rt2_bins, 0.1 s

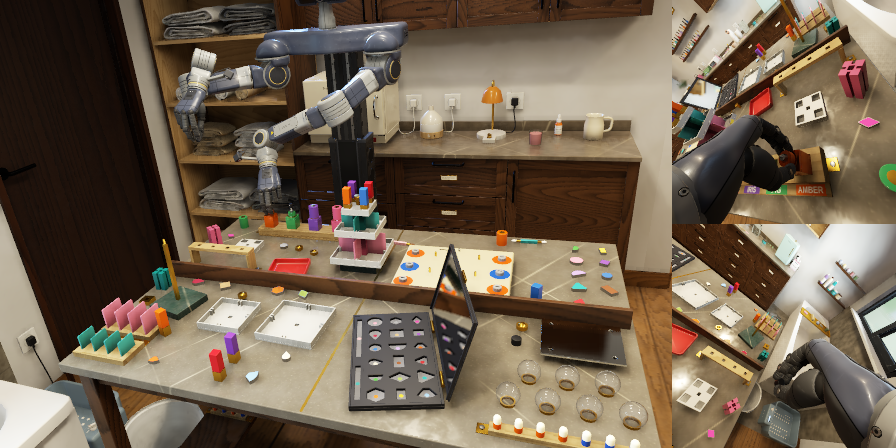R 584 -241 379, 5 0 -100, 100 0 5, 5, tips 14 36 125, 24 55 126, 6 57 126, -10 42 60, -22 40 55. L 446 -114 89, 0 4 -100, -93 -37 -1, 17, tips 15 -31 124, 23 -62 125, 6 -65 125, -10 -40 60, -21 -39 55. Base. Camera 1916 733 752, -85 -35 -40, -34 93 -9

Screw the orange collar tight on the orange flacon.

0 128 128 128 128 128 128 255 128 128 128 128 128 128 128 128 128 128 128 128 128 128 128 128 128 128 128 129 86 249 128 128 128 128 128 128 128 128 128 128 128 128 128 128 128 128 128 128
